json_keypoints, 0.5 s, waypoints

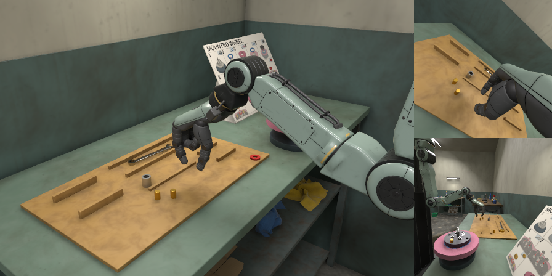R 545 145 85, 3 0 -100, 94 33 3, 15, tips 19 33 149, 21 81 150, 8 53 90, -14 48 80. Base. Camera -116 556 493, 75 -52 -41, -57 -83 0
{"arm": {"points": [542.1, 144.8, 204.9, 528.7, 139.4, 84.5, 561.9, 150.9, 85.4], "thumb": [19.3, 32.7, 148.9], "index": [20.5, 81.3, 150.4], "middle": [8.3, 52.7, 89.6], "ring": [-13.6, 48.5, 79.7]}, "base": [0.0, 0.0, 0.000]}

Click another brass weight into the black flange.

{"arm": {"points": [534.1, 200.0, 181.1, 520.7, 195.7, 60.7, 553.8, 207.3, 61.7], "thumb": [19.2, 32.8, 148.9], "index": [21.2, 80.9, 150.7], "middle": [8.3, 52.8, 89.7], "ring": [-13.6, 48.5, 79.9]}}
